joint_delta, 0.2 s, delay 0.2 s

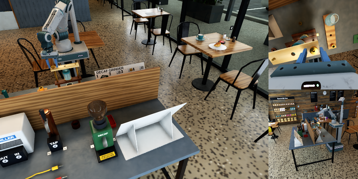R joints -25 37 -52 100 33 59 151, 558 -108 314, 1 -1 -100, -18 -98 1, 44. Torso joints 607. Base. Camera 1904 9 949, -75 31 -58, 38 92 -1

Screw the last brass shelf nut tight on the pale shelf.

R494486490490485520505500 B500500500
